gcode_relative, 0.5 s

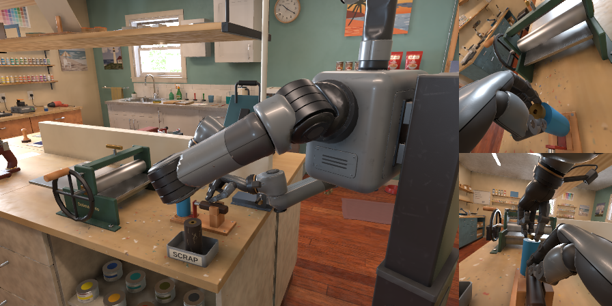R 458 155 103, 39 62 -68, 86 1 50, 0, tips 16 41 123, 24 50 125, 6 51 124, -13 41 62. L 561 197 138, -1 0 -100, -65 -76 1, 24, tips 17 -27 123, 25 -68 124, 6 -67 123, -13 -40 63. Base. Camera -234 692 529, 71 -64 -29, -67 -74 -1

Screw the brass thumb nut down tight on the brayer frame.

T2 G91 G1 X-1.9 Y-0.8 Z-0.4 A0.0 B-0.1 C-56.3 S8.6
T2 M100 (ring) -0.1 -0.5 -2.9
